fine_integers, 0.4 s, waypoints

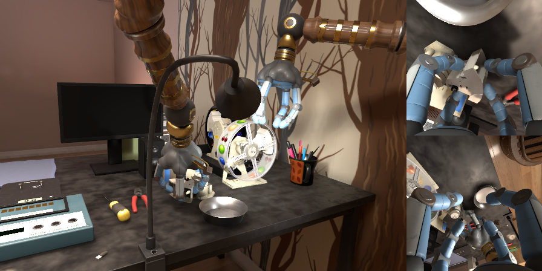R 681 -198 272, -2 22 -97, -30 93 22, 65, tips 0 -42 179, 42 0 179, 0 42 179, -42 0 179. L 810 32 46, 35 -20 -92, -80 44 -40, 59, tips 0 38 178, 39 1 178, -1 -40 178, -37 1 177. Camera 35 405 383, 85 -49 -19, -49 -87 3
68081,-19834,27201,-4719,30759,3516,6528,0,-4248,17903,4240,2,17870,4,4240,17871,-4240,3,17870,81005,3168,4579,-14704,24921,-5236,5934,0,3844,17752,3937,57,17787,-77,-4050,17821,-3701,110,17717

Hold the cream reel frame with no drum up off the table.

68049,-19855,27229,-4722,30759,3516,6551,0,-4240,17905,4279,2,17882,3,4279,17882,-4279,3,17882,81009,3183,4892,-14689,24898,-5283,4358,0,712,16037,-688,35,14868,123,679,14904,625,-92,15011
